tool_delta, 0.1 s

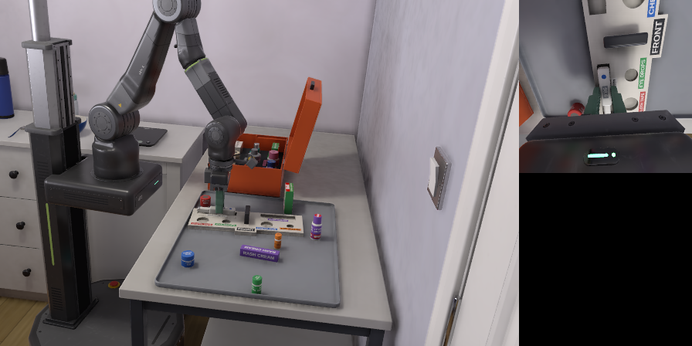R -74 645 1301, 0 100 0, -4 0 -100, 19. Camera 1511, 2 38 92, 100 -6 0

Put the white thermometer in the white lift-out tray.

R500500506500500500497
